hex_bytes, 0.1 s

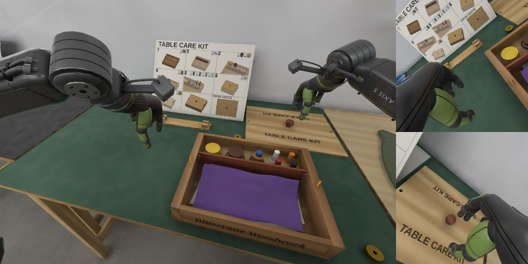R 349 307 499, 1 100 -2, 23 1 97, 52, tips 15 14 124, 24 80 126, 6 81 125, -10 41 66, -22 39 60. L -111 268 323, 0 100 0, -24 0 -97, 30, tips 15 -16 125, 15 -78 125, 6 -44 74, -10 -40 66, -22 -39 60. Base. Camera 415, 0 63 78, 100 0 0

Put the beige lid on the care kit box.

7F7871860800800800758800800800800800800800800800800800800800800800800800800800800800B14800800800800800800800800800800800800800800800800800800
